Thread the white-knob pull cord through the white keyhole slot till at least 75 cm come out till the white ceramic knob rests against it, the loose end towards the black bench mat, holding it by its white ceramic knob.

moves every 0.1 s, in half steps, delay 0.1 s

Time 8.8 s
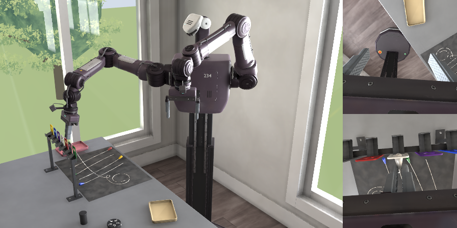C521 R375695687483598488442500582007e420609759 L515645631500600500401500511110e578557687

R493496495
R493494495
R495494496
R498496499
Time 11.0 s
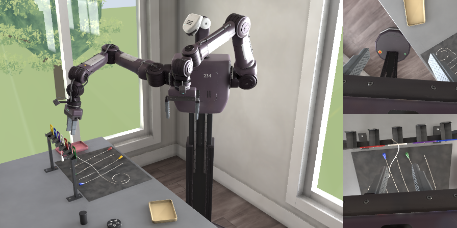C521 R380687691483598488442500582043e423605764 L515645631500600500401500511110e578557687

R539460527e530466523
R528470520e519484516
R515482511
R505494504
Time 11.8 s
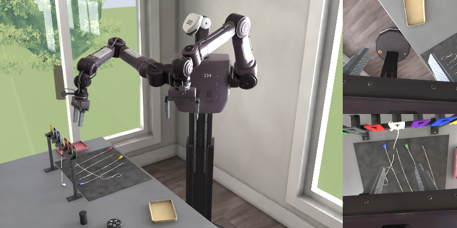C521 R387679696483598488442500582055e430598770 L515645630500600500401500511110e578557686

hold
hold
hold
hold
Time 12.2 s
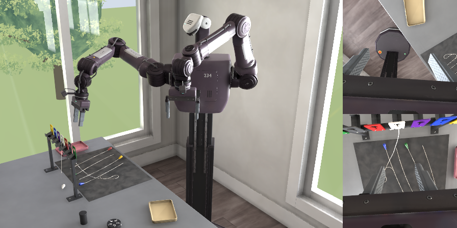C521 R387679696483598488442500582055e430598770 L515645630500600500401500511110e578557686

hold
hold
hold
hold
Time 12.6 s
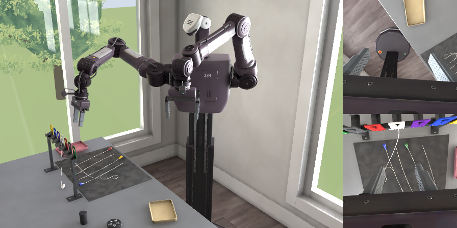C521 R387679696483598488442500582055e430598770 L515645630500600500401500511110e578557686

hold
hold
hold
hold
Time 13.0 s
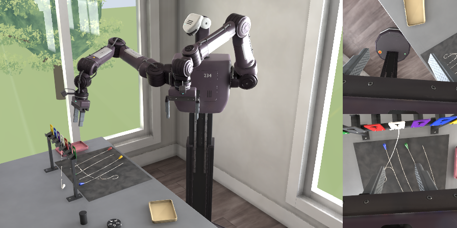C521 R387679696483598488442500582055e430598770 L515645630500600500401500511110e578557686

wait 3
R506500502500500500491
R516514493
R526532485499498502483
R534550475495494507500
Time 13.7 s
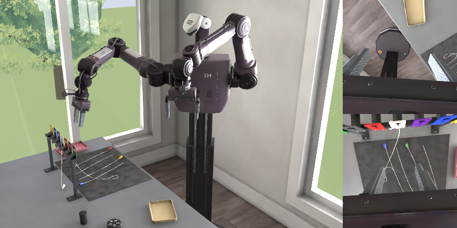C521 R388681695483598488442500582055e430599770 L515645631500600500401500511110e578557686

R539564468490490513481
R539572464487488516500
R535578462484484517500
R529582462482482518500
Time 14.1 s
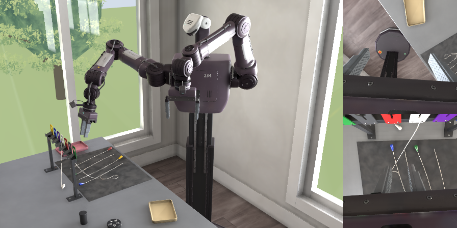C521 R396695688476595481437500578029e428601769 L515645630500600500401500511110e578557686

R522586462479480520500
R513586462478480521500
R502586464478482521500
R489586468480482518500
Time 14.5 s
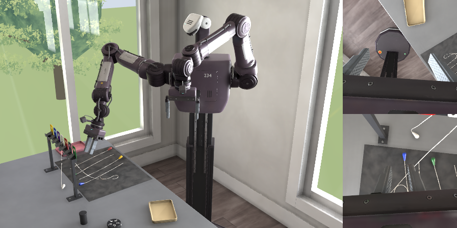C521 R400714679467587464427500568029e423606764 L515645631500600500401500511110e578557686

R475584470480482518500
R457578478481484516500
R443570487482486512500
R432554496488490508500
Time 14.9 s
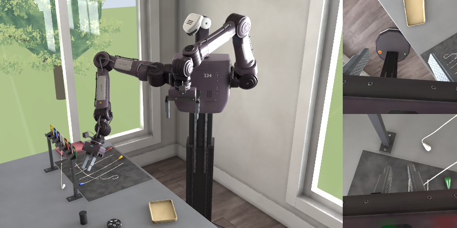C521 R395733672462577448419500558029e415615751 L515645630500600500401500511110e578557686

R428540507494494504500
R433526516
R444516520
R459508522499500502500
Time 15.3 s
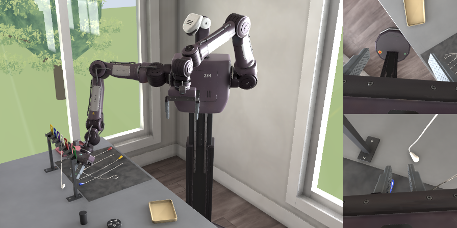C521 R380743673463572442416501554029e412622742 L515645630500600500401500511110e578557687

R471502518
R485500511
hold
hold
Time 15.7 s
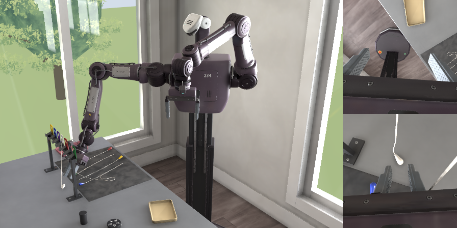C521 R372744676462572441416500554029e412623740 L515645631500600500401500511110e578557687

hold
R495510487500500500495
R486522475
R484528472
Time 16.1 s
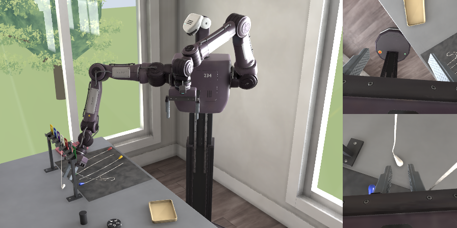C521 R371746674463572441416500554029e412624739 L515645631500600500401500511110e578557687

R486526477
R490518481
R496510490
R499504497
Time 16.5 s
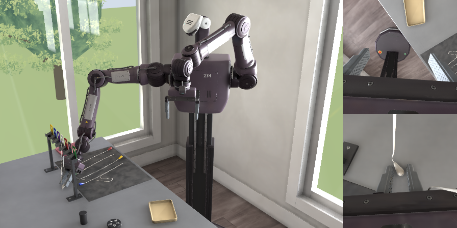C521 R368752669463572441416500554024e411630732 L515645630500600500401500511110e578557687

hold
hold
hold
R502498501500500500486
hold
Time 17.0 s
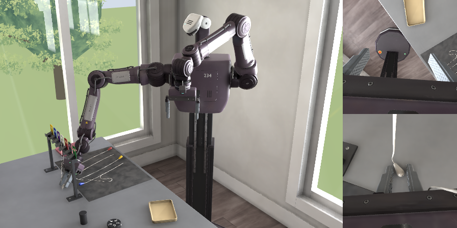C521 R368752669463572441416500554024e411631731 L515645631500600500401500511110e578557687

hold
hold
hold
hold
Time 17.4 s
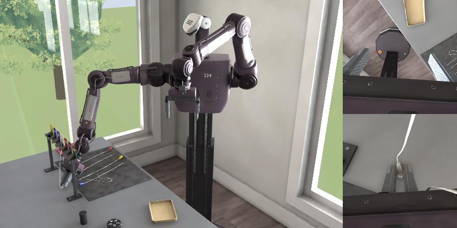C521 R368752669463572441416500554013e411631731 L515645630500600500401500511110e578557687

hold
hold
hold
hold
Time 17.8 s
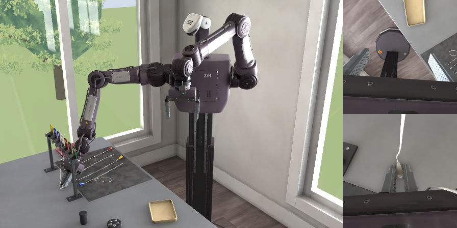C521 R368752669463572441416500554013e411631731 L515645630500600500401500511110e578557687

hold
hold
hold
hold
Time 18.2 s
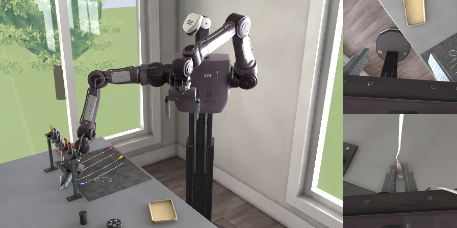C521 R368752669463572441416500554013e411631731 L515645630500600500401500511110e578557687

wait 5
R501498503
hold
Re501504503
hold
hold
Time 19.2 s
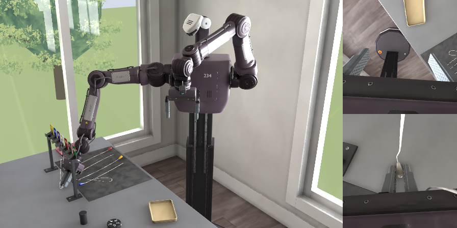C521 R368752669463572441416500554013e411631731 L515645630500600500401500511110e578557687

hold
Re502504496
Re501506507 Le495500496
hold
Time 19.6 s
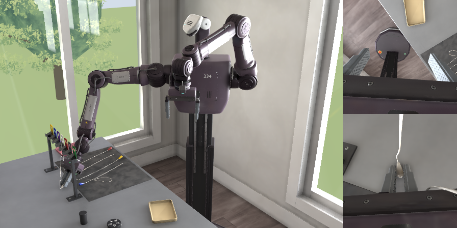C521 R368752669463572441416500554013e411631732 L515645630500600500401500511110e578557687

hold
hold
hold
Re502506501
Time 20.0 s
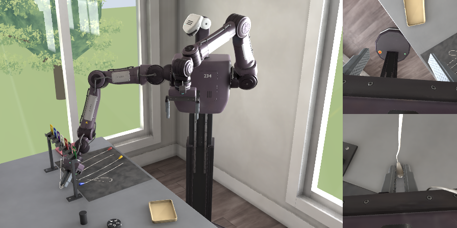C521 R368752669463572441416500554013e411632733 L515645630500600500401500511110e578557687

Re502506505
hold
Re501510509
hold
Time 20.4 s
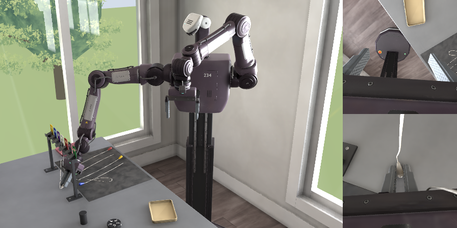C521 R368752669463572441416500554013e411632733 L515645630500600500401500511110e578556686

hold
Re502508512
hold
hold
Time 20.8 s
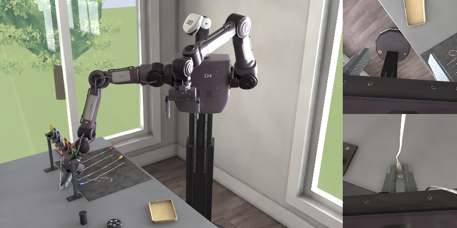C521 R368752669463572441416501554013e412633735 L515645630500600500401500511110e578557687

Re502510512
R503496503
R509486510
R518470509
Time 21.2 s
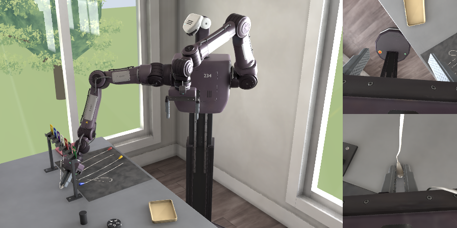C521 R368752669463572441416500554013e412633736 L515645630500600500401500511110e578557687

R537460509e491440449
R558458502500502500500e498438436
R572464499500510500500
R576470494499518502500
